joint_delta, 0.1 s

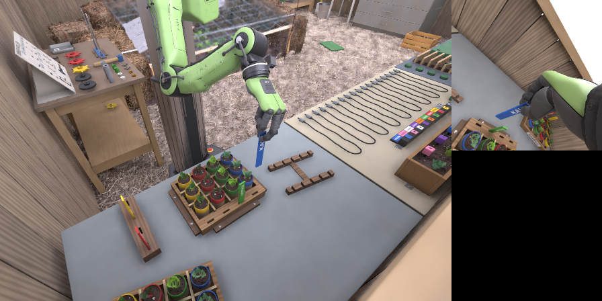R joints 25 31 104 -94 18, 556 -412 1105, -2 -29 -96, 89 -45 11, 0, tips 15 38 124, 24 52 126, 6 54 125, -10 42 56. Torso joints 843. Base. Camera 711 -844 1485, -38 61 -69, 86 52 -2

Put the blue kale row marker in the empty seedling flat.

R498500498503501499t502512496i498494497m500495498r500500501 B500500500
